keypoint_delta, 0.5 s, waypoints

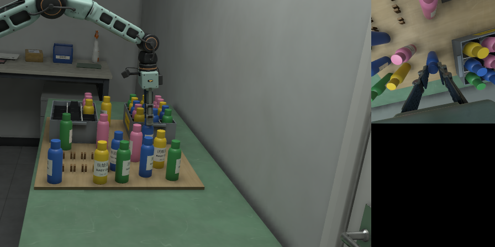R -87 461 1610, 10 99 3, -23 -1 97, 28. Base. Camera 609, 3 28 96, 99 -11 0

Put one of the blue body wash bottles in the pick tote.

R487434506493501527506501473 B500500500
